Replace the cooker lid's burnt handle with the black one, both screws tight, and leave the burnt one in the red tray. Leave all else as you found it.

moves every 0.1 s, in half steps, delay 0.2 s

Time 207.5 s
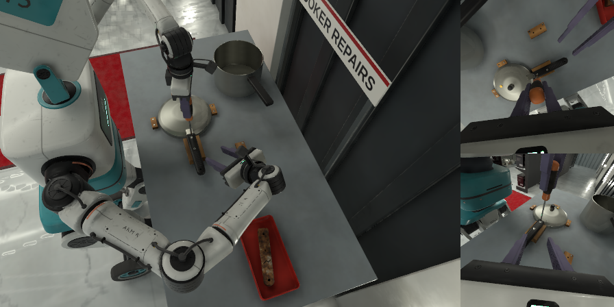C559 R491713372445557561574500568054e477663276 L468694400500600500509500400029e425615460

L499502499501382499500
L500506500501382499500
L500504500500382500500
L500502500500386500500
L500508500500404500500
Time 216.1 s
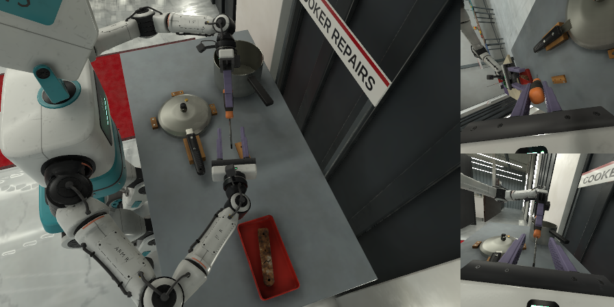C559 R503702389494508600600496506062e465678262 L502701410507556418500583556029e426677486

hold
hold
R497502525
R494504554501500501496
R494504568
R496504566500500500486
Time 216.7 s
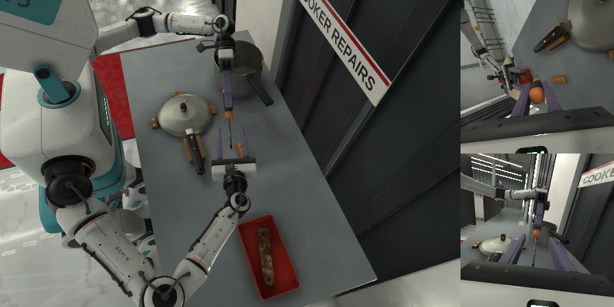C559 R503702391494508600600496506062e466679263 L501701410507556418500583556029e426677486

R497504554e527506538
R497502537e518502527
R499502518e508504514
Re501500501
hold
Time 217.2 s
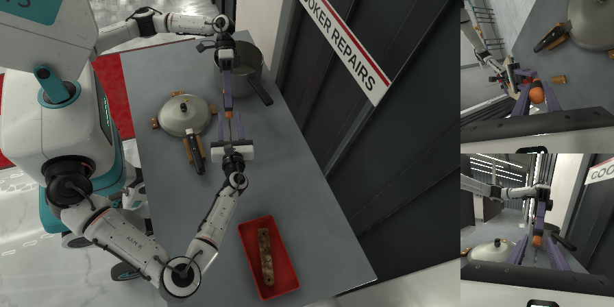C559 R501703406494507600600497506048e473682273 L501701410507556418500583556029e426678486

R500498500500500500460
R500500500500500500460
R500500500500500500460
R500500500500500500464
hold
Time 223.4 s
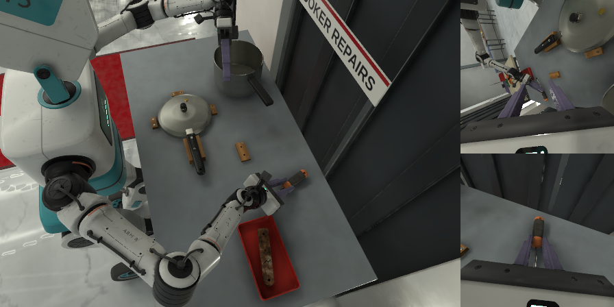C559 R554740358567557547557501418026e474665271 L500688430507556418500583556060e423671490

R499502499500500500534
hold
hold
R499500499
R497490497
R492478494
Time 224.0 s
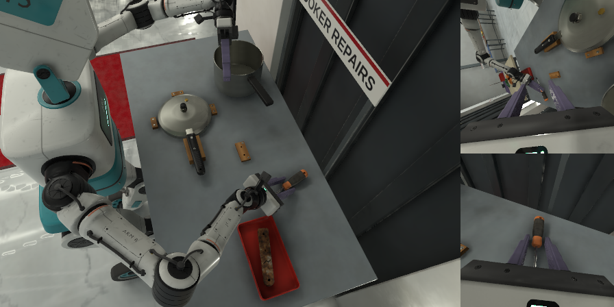C559 R554740358567557547557501418052e474665270 L500688430507556418500583556060e423671490

R483458489
R475440483
R469426477e463466460
R465420476e452480449
R468428479e455490455
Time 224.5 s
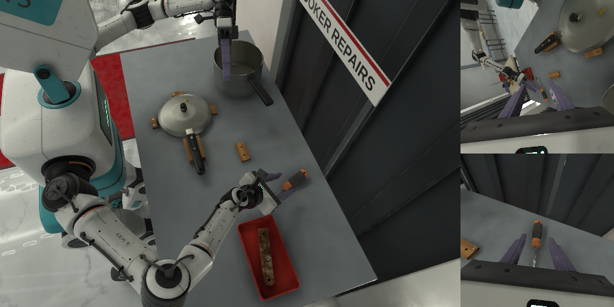C559 R549730355567557547557501418060e470659266 L500688430507556418500583556060e423671490

R476444484e468498470
R489468491e483504486
hold
hold
hold
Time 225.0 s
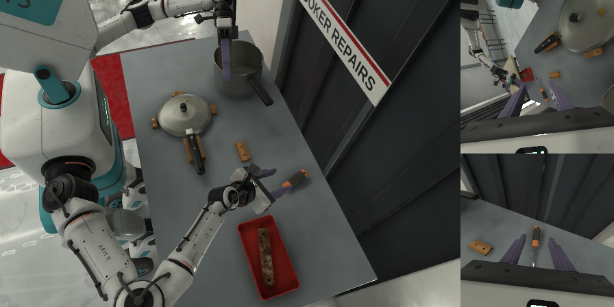C559 R543715350567557547557501418060e460657256 L500688430507556418500583556060e423671490

hold
hold
hold
R501502499
hold
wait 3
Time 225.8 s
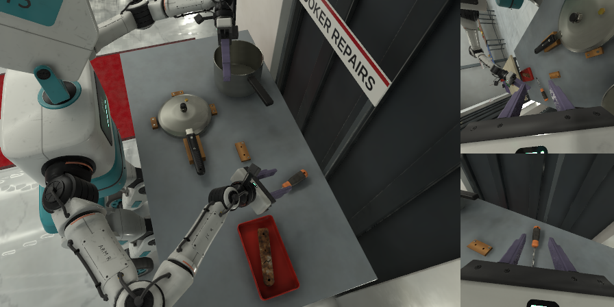C559 R543715350567557547557501418060e460657256 L500688430507556418500583556060e423671490

hold
hold
hold
hold
hold
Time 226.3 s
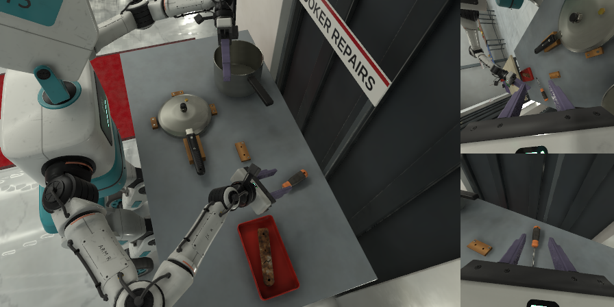C559 R543715350567557547557501418060e460657256 L500688430507556418500583556060e423671490

hold
hold
hold
hold
hold
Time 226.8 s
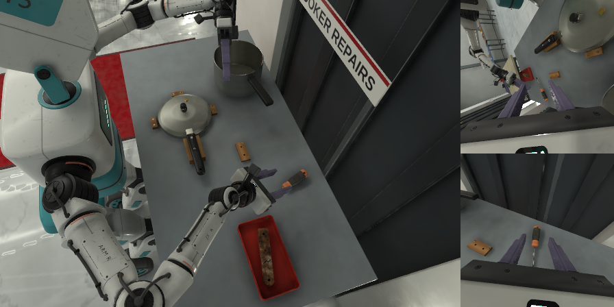C559 R543715350567557547557501418060e460657256 L500688430507556418500583556060e423671490

done
